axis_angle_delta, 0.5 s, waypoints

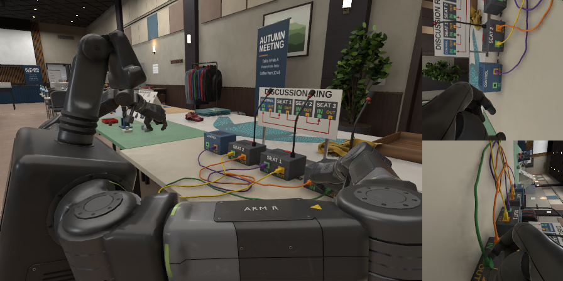R 717 -202 45, 69 11 -71, -11 99 5, 3, tips 13 34 124, 16 59 125, 6 46 63, -10 43 55, -22 42 50. L 469 441 162, 30 59 -75, -89 45 0, 19, tips 15 -23 124, 16 -70 125, 6 -43 74, -10 -40 66, -21 -39 60. Base. Camera 33 -520 365, 59 77 -24, 80 -61 0

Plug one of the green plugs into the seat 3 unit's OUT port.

right position: 0.3 0.1 -0.1; rotation: 0.56 0.35 -0.75 3.6; gripper: 0.0; thumb: 0.2 1.4 -0.5; index: 0.2 -1.4 -0.5; middle: 0.0 -0.1 0.0; ring: 0.0 0.0 0.0; little: 0.0 0.0 0.0
left position: 0.0 0.0 0.0; gripper: 1.9; thumb: -0.1 0.0 0.0; index: 0.0 0.0 0.0; middle: 0.0 0.0 0.0; ring: 0.0 0.0 0.0; little: 0.0 0.0 0.0
base: 0.0 0.0 0.0
